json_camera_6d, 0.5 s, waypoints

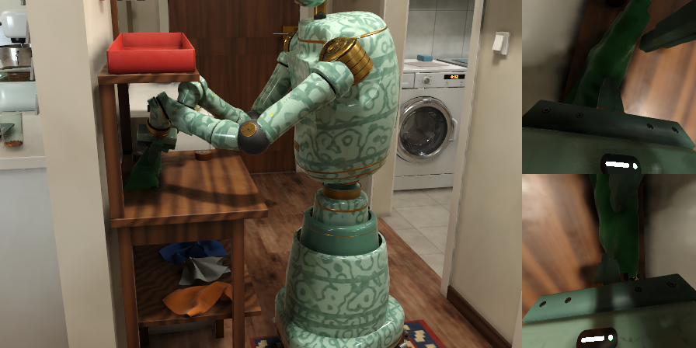R -303 -82 1746, -44 88 19, -88 -37 -29, 0. L -330 -45 1669, -28 66 69, 95 10 28, 0. Base. Camera 1324, 0 -95 -31
{"right": {"position": [-0.303, -0.082, 1.746], "rotation": [0.186, 0.298, -0.936, -0.880, -0.373, -0.293], "gripper": 0.000}, "left": {"position": [-0.330, -0.045, 1.669], "rotation": [-0.115, -0.740, 0.663, 0.954, 0.104, 0.281], "gripper": 0.000}, "base": [0.000, 0.000, 0.000]}

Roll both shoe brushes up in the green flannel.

{"right": {"position": [-0.303, -0.082, 1.746], "rotation": [0.185, 0.298, -0.936, -0.880, -0.374, -0.293], "gripper": 0.000}, "left": {"position": [-0.332, -0.044, 1.674], "rotation": [-0.115, -0.740, 0.663, 0.954, 0.104, 0.281], "gripper": 0.000}, "base": [0.000, 0.000, 0.000]}
